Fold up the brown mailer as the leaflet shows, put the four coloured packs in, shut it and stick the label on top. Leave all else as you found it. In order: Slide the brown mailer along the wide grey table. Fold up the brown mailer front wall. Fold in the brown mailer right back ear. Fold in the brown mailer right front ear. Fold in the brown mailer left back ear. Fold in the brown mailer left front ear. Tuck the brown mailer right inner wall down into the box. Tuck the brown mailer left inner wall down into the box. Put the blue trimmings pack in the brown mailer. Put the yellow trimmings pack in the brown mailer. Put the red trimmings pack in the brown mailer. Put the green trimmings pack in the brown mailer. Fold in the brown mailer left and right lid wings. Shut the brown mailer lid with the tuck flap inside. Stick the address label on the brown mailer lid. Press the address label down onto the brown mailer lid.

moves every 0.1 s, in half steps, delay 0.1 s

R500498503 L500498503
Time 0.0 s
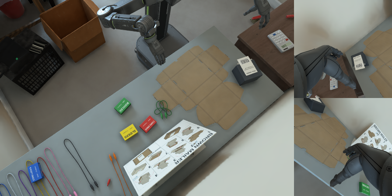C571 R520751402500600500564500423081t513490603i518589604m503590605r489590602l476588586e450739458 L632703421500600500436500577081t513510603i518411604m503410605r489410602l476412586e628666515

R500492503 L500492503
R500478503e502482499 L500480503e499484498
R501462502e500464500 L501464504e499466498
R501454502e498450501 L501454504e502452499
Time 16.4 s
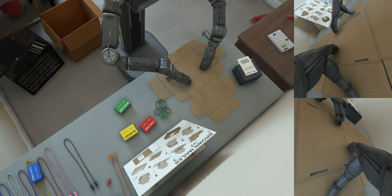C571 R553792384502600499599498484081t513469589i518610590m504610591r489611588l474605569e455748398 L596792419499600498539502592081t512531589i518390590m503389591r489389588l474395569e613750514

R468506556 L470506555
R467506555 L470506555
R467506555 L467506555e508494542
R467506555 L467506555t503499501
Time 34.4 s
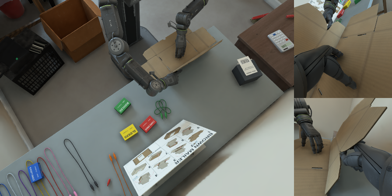C571 R542780384524580555592463514000t527565580i524592602m505534553r492531550l482531546e463742409 L554789434500600496505504600081t513511603i518413605m504409605r490410602l476412585e598754521

R395492428477514503500t500501500
R391488431477514503500
R390482443475514504500
R396468479468510505500
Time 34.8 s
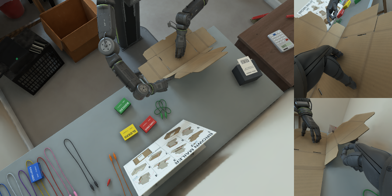C571 R525779371527587542594466511000t527566580i524592602m505534553r492531550l482531546e448739407 L554789434500600496505504600081t513511603i518413605m503409605r490410602l476412585e598754521

R405452522462504507500e345464517
R414438559457500507500e333450532
R422436578459498507500
R446452564471498505500
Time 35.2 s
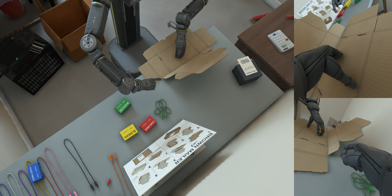C571 R511773371525594523595472513000t527566580i524592602m505534553r492531550l482531546e428735409 L554789434500600496505504600081t513511603i518413605m503410605r490410602l476412585e598754521

hold
hold
hold
hold
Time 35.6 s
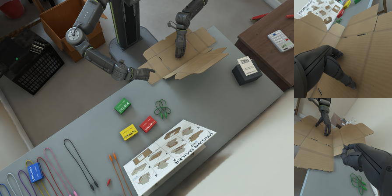C571 R504767378523597510595476518000t527566580i524592602m505534553r492531550l482531546e415730413 L554789434500600496505504600081t513511603i518413605m503409605r490410602l476412585e598753521

hold
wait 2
Rt501493508i499503498m500500504r500500501
Rt499467524i497509495m500507524r500500513l500499503
Rt492430523i495514491m499533542r498517539l500503526
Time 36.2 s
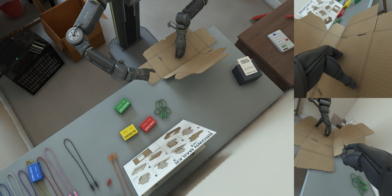C571 R504767378523597511595476518000t527565581i524593601m505533554r492531550l482531546e415730413 L554789434500600496505504600081t513511603i518413605m503410605r490410602l476412585e598753521

Rt487416504i495514490m498563536r497557545l496531542
Rt487434488i496510493m499571513r496574526l491568525
Rt492463483i498505496r500558502l492571498
Rt500486490r501527492l498542485
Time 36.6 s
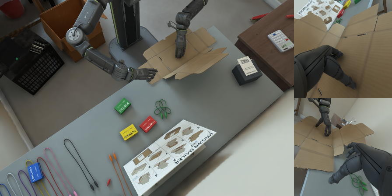C571 R504767378523597511595476518081t515477596i518609591m503599597r488591598l475577588e415730413 L554789434500600496505504600081t513511603i518413605m503410605r490410602l476412585e598753521

Rm500506496r501513493l500515487
Rr500508495
Rt500499499
Rt500500499l500502498
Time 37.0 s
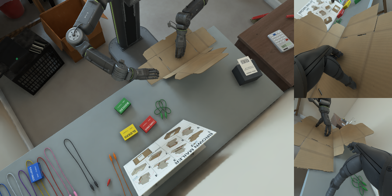C571 R504767378523597511595475518081t516469590i518610590m503611591r489609589l474604571e415730413 L554789434500600496505504600081t513511603i518413605m503410605r490410602l476412585e598753521

Rt496500499 L501508504
L503490503
L503468503
L501462502
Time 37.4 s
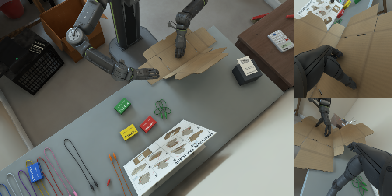C571 R504767378523597511595476518081t513469589i518610590m503611591r489611587l474606569e415730413 L554788434500600497505503600081t513510603i518413605m503410605r490410602l476412585e598753521

Lt499501500i500498499m500499500
Lm500499500
R500498503
hold
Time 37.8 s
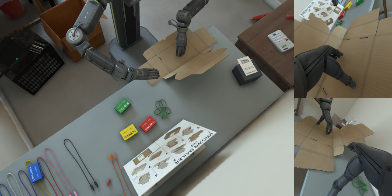C571 R504767378523597511595476518081t512469589i518610590m503611591r489611587l474606569e415730413 L554784434500600497505503600081t513511603i517415605m503410605r490410602l476412585e599752520

hold
B497500500
B487500500
B473500500
B465500500
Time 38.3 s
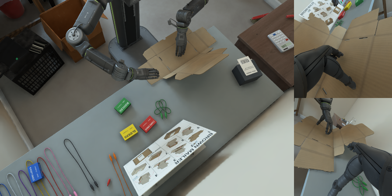C571 R503768379522597511595476518081t512469589i518610590m503611591r489611587l474606569e414729415 L553784435499600497505503600081t512511603i517415605m503410605r490410602l476412585e598752522

B469500500
B483500500
hold
hold
